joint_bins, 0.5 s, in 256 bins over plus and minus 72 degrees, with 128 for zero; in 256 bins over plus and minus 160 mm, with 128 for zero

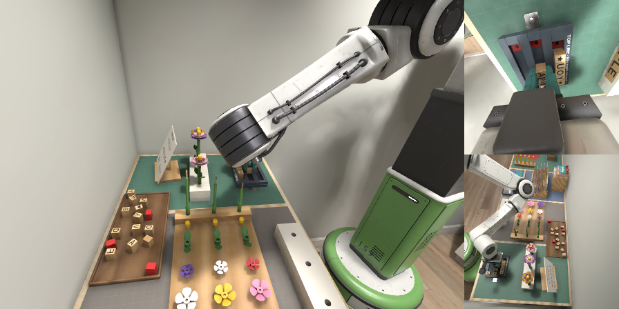R joints -1 60 130 127 142 77 -40, 440 -323 52, -3 -12 -99, 98 -20 0, 19. Torso joints 570. Base. Camera 798 305 508, -35 -79 -49, -93 36 8

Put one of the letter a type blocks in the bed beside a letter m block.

128 127 129 126 129 126 129 92 128 128 128 128
